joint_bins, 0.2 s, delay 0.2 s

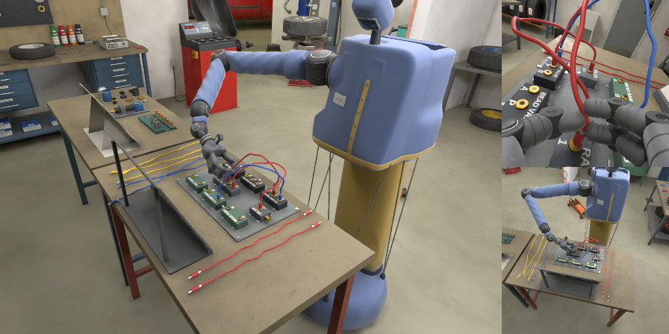R joints 76 75 -97 119 -24 33 129, 604 -201 90, 1 91 -40, 97 9 23, 0, tips 0 -11 157, 15 6 160, -15 11 160. Torso joints 690. Base. Camera 1272 783 830, -53 -68 -51, -79 61 1

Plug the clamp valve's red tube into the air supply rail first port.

128 128 128 128 128 128 128 0 128 128 128 128 128 128 128 128 128 128 128 128 128
